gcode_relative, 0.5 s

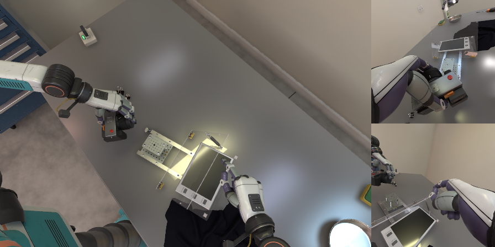R 459 -150 206, -10 57 -82, 70 62 35, 0, tips 33 78 94, 29 110 115, 5 29 74, -8 26 69, -19 29 65. L 340 237 150, -14 -22 -97, -84 55 0, 87, tips 15 4 123, 22 -101 120, 4 -95 123, -12 -96 120, -28 -95 102. Camera 362 -181 886, 18 32 -93, 76 -64 -8

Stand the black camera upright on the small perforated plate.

T2 G91 G1 X25.6 Y-75.1 Z-0.5 A0.0 B0.2 C-19.7 S71.6
T2 M100 (index) -1.0 -0.5 0.1
